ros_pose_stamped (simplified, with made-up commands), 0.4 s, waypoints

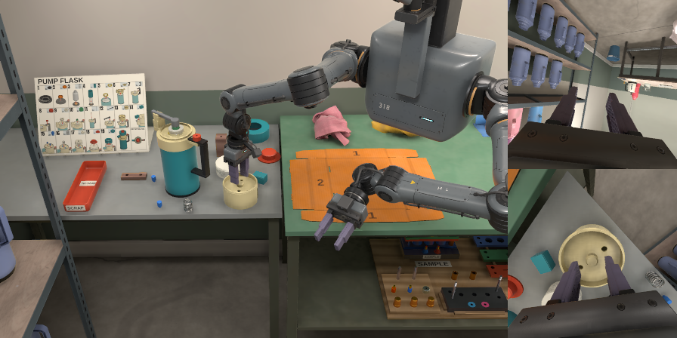R 362 -429 835, 0 0 -100, 100 3 0, 42. L 537 20 924, 92 0 -39, 0 100 0, 49. Base. Camera 1463 543 1876, -63 -52 -57, -62 78 -3
right_pose: {position: {x: 0.3620, y: -0.4295, z: 0.8352}, orientation: {x: 0.695, y: 0.719, z: 0.000, w: 0.002}}
right_gripper: {position: 0.0422}
left_pose: {position: {x: 0.5370, y: 0.0198, z: 0.9241}, orientation: {x: 0.000, y: 0.834, z: -0.001, w: 0.552}}
left_gripper: {position: 0.0494}
base: {forward: 0.0000, left: 0.0000, turn_left: 0.000}

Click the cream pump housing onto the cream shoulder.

right_pose: {position: {x: 0.3619, y: -0.4283, z: 0.8105}, orientation: {x: 0.695, y: 0.719, z: 0.000, w: 0.002}}
left_pose: {position: {x: 0.5369, y: 0.0197, z: 0.9242}, orientation: {x: 0.000, y: 0.834, z: -0.001, w: 0.552}}
